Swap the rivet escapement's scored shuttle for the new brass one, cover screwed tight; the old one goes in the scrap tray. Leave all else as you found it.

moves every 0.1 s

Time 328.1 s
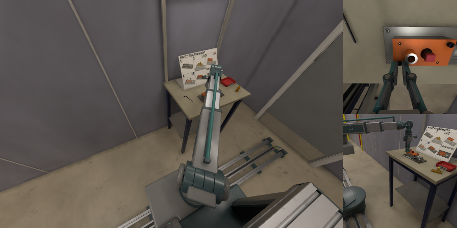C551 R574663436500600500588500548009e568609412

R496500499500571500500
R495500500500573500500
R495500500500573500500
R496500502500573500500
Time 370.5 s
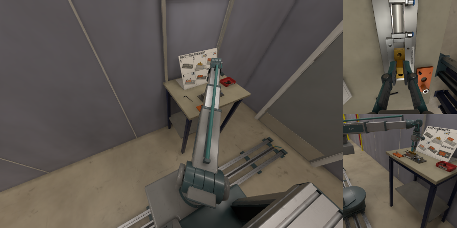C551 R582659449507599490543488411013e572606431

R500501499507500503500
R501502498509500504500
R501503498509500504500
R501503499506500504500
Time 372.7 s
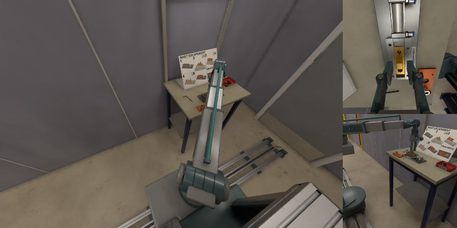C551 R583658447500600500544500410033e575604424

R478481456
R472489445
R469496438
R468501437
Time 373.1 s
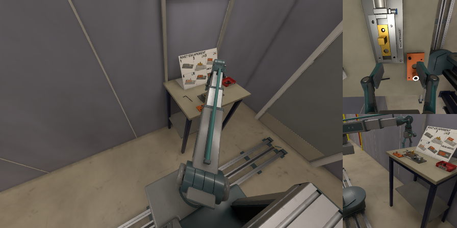C551 R575653432500600500544500410069e568600408

R472510444500500500500
R478521456
R486530473
R493532486
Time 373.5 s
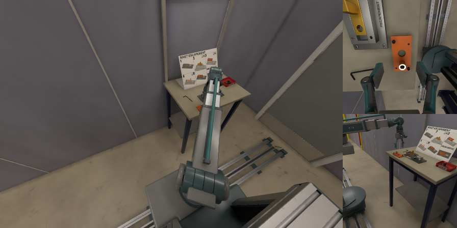C551 R567658416500600500544500410069e561605392

R497524495
R499514498
R500506500
hold
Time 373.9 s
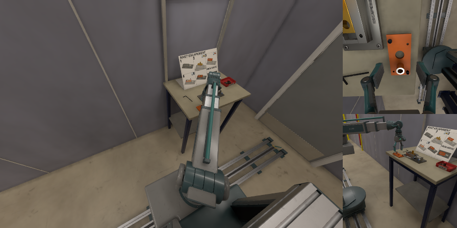C551 R566664415500600500544500410069e560610391

hold
hold
R500507500
R500515500
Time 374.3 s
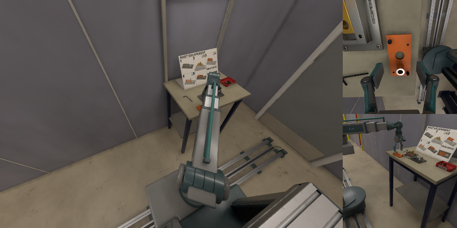C551 R567665415500600500544500410069e560611391

R500521500500500499500
R501522500
R501522500
R500520500
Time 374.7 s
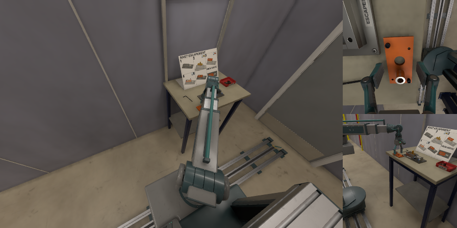C551 R567673415500600500544500410069e560617391

R500514500
R500508500
hold
R500501500500500500484
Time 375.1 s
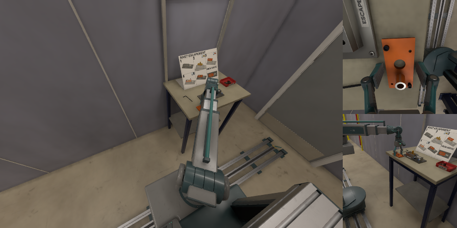C551 R567675415501600500544500410069e560620391

hold
hold
hold
hold
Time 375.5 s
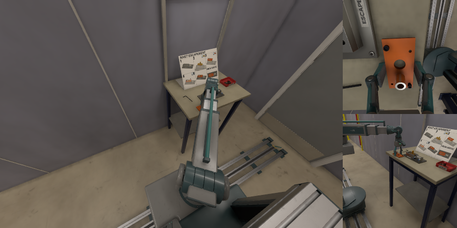C551 R567675415501600500544500410058e560620391

hold
R500500500500500500493
R500500500500500500504
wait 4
R500486500
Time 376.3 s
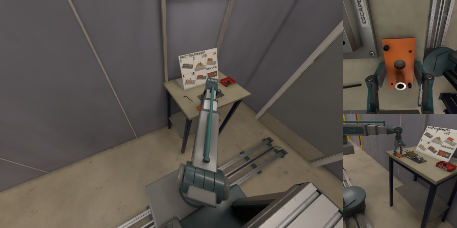C551 R567675415501600500544500410058e560620391

R500470500
R500454500
R501447501
R505450511
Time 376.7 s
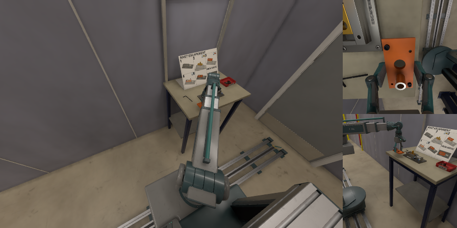C551 R567666415501600500544500410058e560610391

R511458525
R521473544
R528486560
R532494569
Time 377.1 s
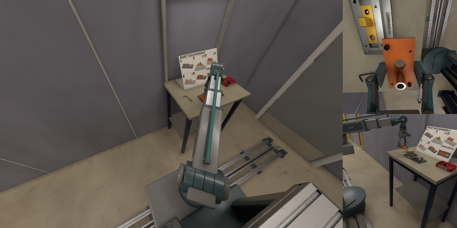C551 R571653424501600500544500410058e565601403

R532499569
R525506554
R518512536501500500500
R509512519
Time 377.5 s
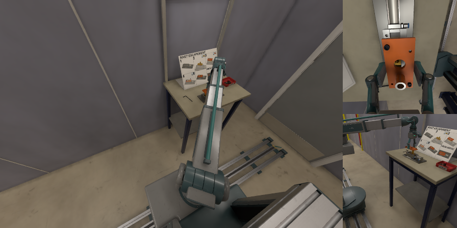C551 R580654445500600499544499410058e573601422

R504507508
hold
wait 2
R500500500
R500501500
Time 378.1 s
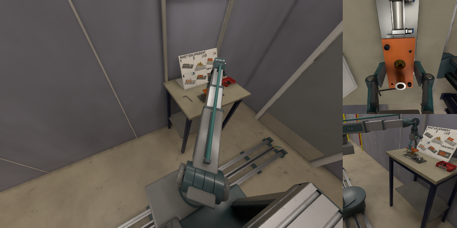C551 R581656447500600500544500410058e574603423

R500503500
R500505500
R500507500
R500507500
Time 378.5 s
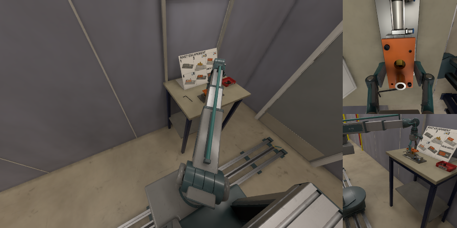C551 R581658447500600500544500410058e574604423

R500507500
R500507500
R500508500
R500508500
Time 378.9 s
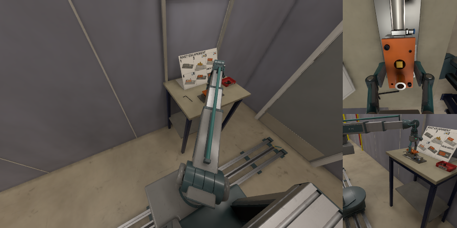C551 R582660447500600500544500410058e574606423

R500507500
R500507500
R500507500
R500507500
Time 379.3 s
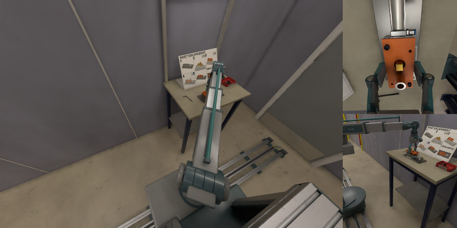C551 R582663447500600500544500410058e574609423

R500507500
R500507500
R500506500
hold
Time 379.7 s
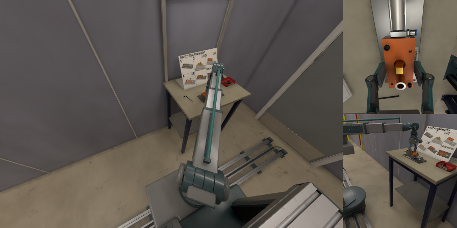C551 R582665447500600500544500410058e574611423

hold
hold
R500502500500500500511
hold
R500501500
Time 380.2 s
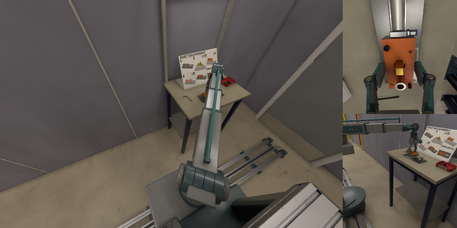C551 R582666447501600500544500410061e574611423

hold
hold
hold
R500493500
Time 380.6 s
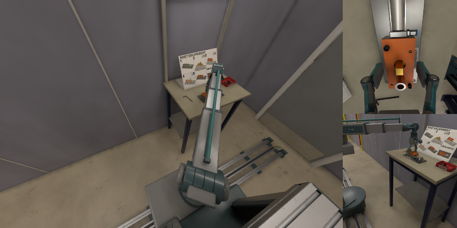C551 R582666447500600500544500410069e574611423

R500481500
R501471500500494500500
R502467502500483500500
R504472504500467500460
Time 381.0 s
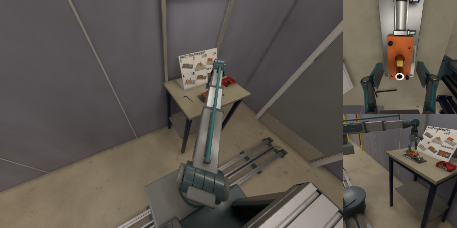C551 R582657447500600500553500415069e574605424

R505483507500450500460
R507492508500437500460
R507498509499430500460
R508500509499427500460
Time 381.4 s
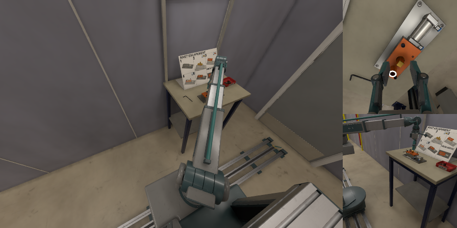C551 R584654450500600500594500466036e576601426

R508501510500427500472
R508501510500426500500
R507500509500426500500
R507500509500426500500
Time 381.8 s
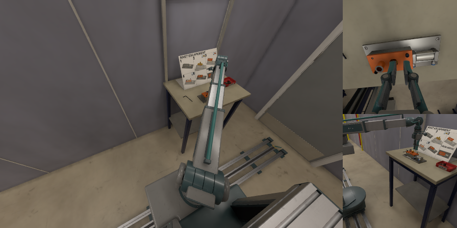C551 R586654453500600500589500545015e579601429

R508500509500426500500
R508501509500428500500
R508501509500430500500
R506500507500443500500
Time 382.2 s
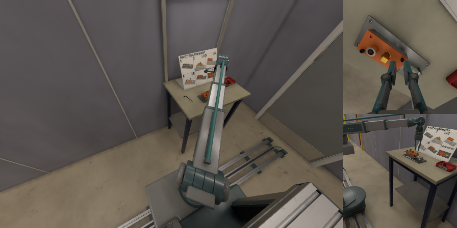C551 R589655456500600500531500595015e581601432

R504500505500463500500
hold
hold
hold
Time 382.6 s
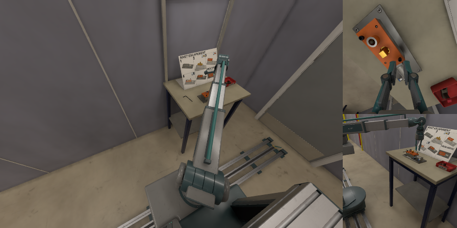C551 R590655457500600500509500600015e582601433

hold
hold
R500505500500485500500
R500510500500468499500
R500515500500454499500
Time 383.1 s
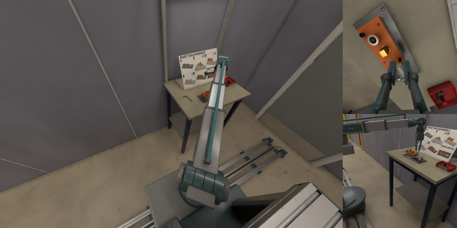C551 R590656457500600500496500600015e582602434

R500517500500447500500
R500517500500447500500
R500515500500452500500
R500510500500466500500
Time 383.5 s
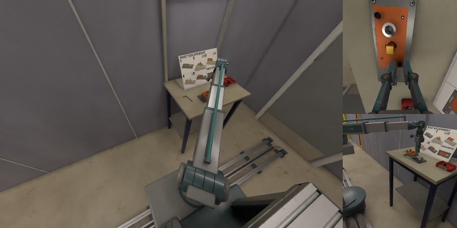C551 R590660457500600500448500585015e581607433

R500507500
R500504500500492500500
R500502500500497500492
hold
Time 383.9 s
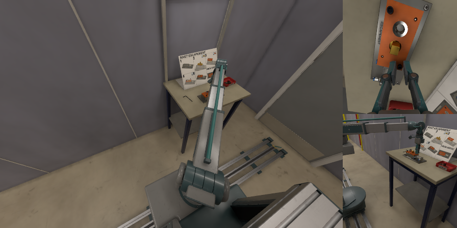C551 R590663457500600500430500571015e581608433

R500500500500505500500
R500500500501526500500
R500500500501549500500
R500500500501567500500
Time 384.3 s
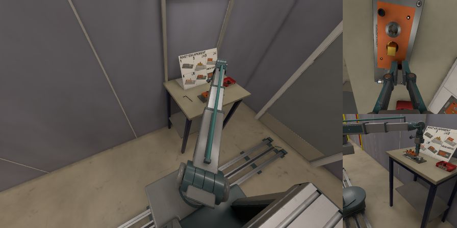C551 R590663457501600500447500585009e581608433

R500500500500575500497
R500500500500579500500
R500500500500580500500
R500500500501581500500
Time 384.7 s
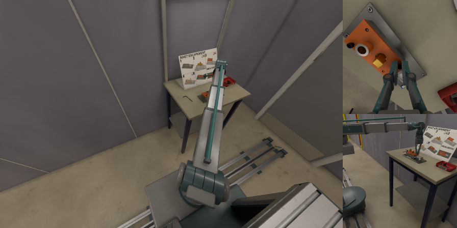C551 R590663457501600500528500596008e581608433

R500500500501581500500
R500500500501581500500
R500500500501581501500
R500500500501581501500
